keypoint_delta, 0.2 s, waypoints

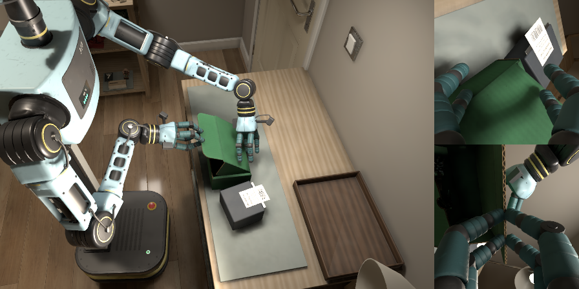R -42 869 648, 95 27 15, 26 -96 4, 0, tips 19 -9 129, 19 5 130, -19 5 130, -19 -9 130. L 125 957 642, 9 76 -64, -31 -59 -74, 88, tips 19 52 132, 19 -52 131, -19 -53 131, -19 52 131. Base. Camera 1086, 1 82 58, 100 -2 0

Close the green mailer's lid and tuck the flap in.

R491549498511461503504459501t500513494i500478486m500479487r500523487 L494501500506504503509495497t500500500i500500500m500501500r500500500 B500500500
